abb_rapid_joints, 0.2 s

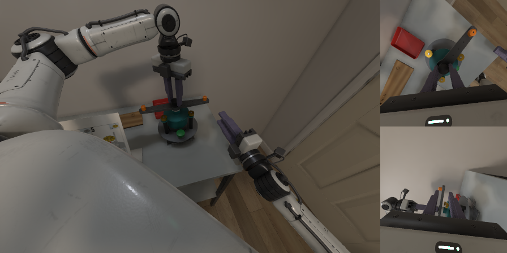R joints 35 22 -67 107 -17 -18 147, 490 145 1021, 58 81 0, 0 0 -100, 32. L joints 99 63 -87 101 96 -100 43, 450 342 1045, 1 0 -100, 8 -100 0, 33. Torso joints 396. Base. Head 35 48. Camera 133 44 1364, 55 38 -74, 57 -82 0
T_ROB_R: MoveAbsJ [34.8,21.7,-66.5,107.0,-17.2,-18.1,146.8], vmax, fine, tool0;
T_ROB_R: g_MoveTo 32.0;
T_ROB_L: MoveAbsJ [99.4,63.0,-87.2,100.5,96.0,-100.1,42.8], vmax, fine, tool0;
T_ROB_L: g_MoveTo 32.6;
Set_torso [396.3];
Set_base [0.0,0.0,0.0];
Set_head [34.9,48.0];

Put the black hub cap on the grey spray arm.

T_ROB_R: MoveAbsJ [35.0,21.7,-66.6,107.0,-17.0,-18.2,146.9], vmax, fine, tool0;
T_ROB_L: MoveAbsJ [99.1,62.9,-87.4,100.4,96.1,-100.0,42.7], vmax, fine, tool0;
T_ROB_L: g_MoveTo 18.0;
